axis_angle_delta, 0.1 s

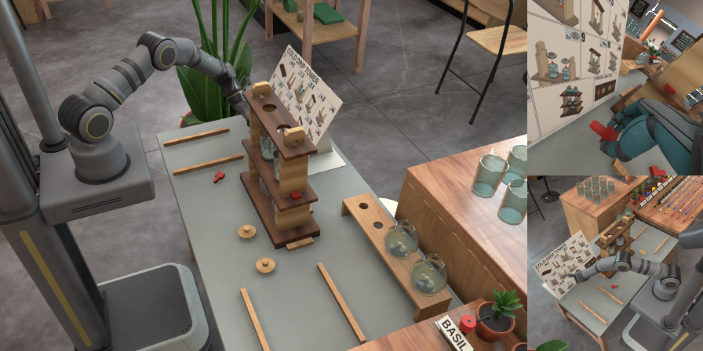R 551 171 89, 16 4 -99, 22 -98 0, 20, tips 12 23 104, 19 56 105, 3 57 105. Base. Camera 173 -1024 1011, 24 70 -67, 94 -34 -3

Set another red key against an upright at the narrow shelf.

position: 1.2 -1.7 6.4; rotation: -0.01 0.00 1.00 6.8; gripper: 0.6; thumb: 0.2 2.2 -0.8; index: -0.1 -1.6 -0.5; middle: 0.0 -0.8 -0.3
base: 0.0 0.0 0.0
